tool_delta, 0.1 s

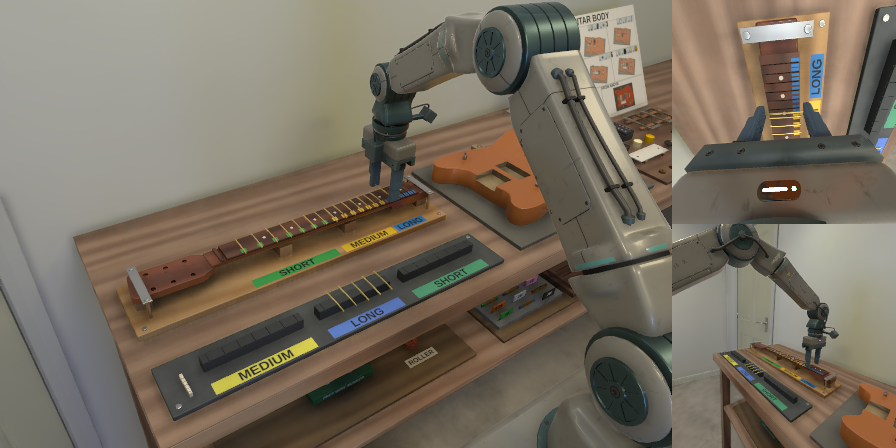R 113 585 925, 0 100 1, 55 1 -84, 54. Base. Camera 650, 2 59 81, 100 -3 0

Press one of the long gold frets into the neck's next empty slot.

R500500512500500500490 B500500500
